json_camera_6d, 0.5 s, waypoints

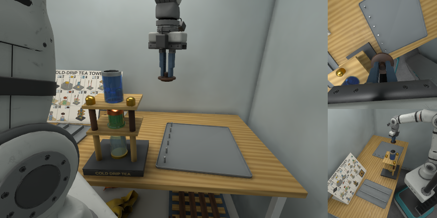R 10 -119 544, -1 93 37, 88 18 -43, 16. Base. Camera 414, 2 -93 -37
{"arm": {"position": [0.010, -0.119, 0.544], "rotation": [0.470, -0.320, 0.822, 0.883, 0.180, -0.434], "gripper": 0.016}, "base": [0.000, 0.000, 0.000]}

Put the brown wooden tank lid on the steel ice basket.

{"arm": {"position": [-0.116, -0.162, 0.501], "rotation": [0.449, -0.318, 0.835, 0.893, 0.179, -0.412], "gripper": 0.000}, "base": [0.000, 0.000, 0.000]}
